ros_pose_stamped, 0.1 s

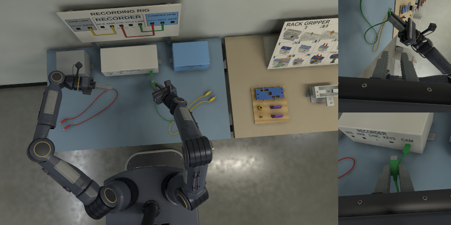R 584 -78 130, 62 43 -66, 38 -90 -23, 15. L 577 139 223, -17 -93 -33, -2 -33 94, 22. Base. Camera 302 -122 1378, 11 -1 -99, -10 -100 0
right_pose: {position: {x: 0.5845, y: -0.0785, z: 0.1299}, orientation: {x: -0.900, y: -0.135, z: -0.372, w: 0.185}}
right_gripper: {position: 0.0147}
left_pose: {position: {x: 0.5767, y: 0.1390, z: 0.2225}, orientation: {x: 0.814, y: -0.056, z: -0.065, w: 0.575}}
left_gripper: {position: 0.0217}
base: {forward: 0.0000, left: 0.0000, turn_left: 0.000}

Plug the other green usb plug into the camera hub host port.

right_pose: {position: {x: 0.5865, y: -0.1350, z: 0.1139}, orientation: {x: -0.916, y: -0.094, z: -0.365, w: 0.134}}
right_gripper: {position: 0.0000}
left_pose: {position: {x: 0.5599, y: 0.1735, z: 0.2487}, orientation: {x: 0.813, y: -0.059, z: -0.067, w: 0.575}}
base: {forward: -0.0001, left: 0.0000, turn_left: 0.000}
